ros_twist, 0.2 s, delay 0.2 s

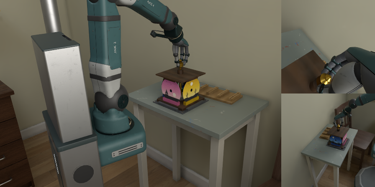R 474 192 196, -1 1 -100, 93 37 -1, 20, tips 15 29 125, 24 64 125, 6 64 125. Base. Camera -214 -798 565, 40 83 -39, 89 -46 -6

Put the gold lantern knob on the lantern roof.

twist: {linear: {x: 0.001, y: 0.003, z: -0.027}, angular: {x: 0.01, y: 0.02, z: -0.05}}
gripper: {position: 0.005}
thumb: {thumb_x: 0.000, thumb_y: 0.000, thumb_z: 0.000}
index: {index_x: 0.000, index_y: 0.000, index_z: 0.000}
middle: {middle_x: 0.000, middle_y: 0.000, middle_z: 0.000}
cmd_vel: {linear: {x: 0.000, y: 0.000}, angular: {z: 0.00}}
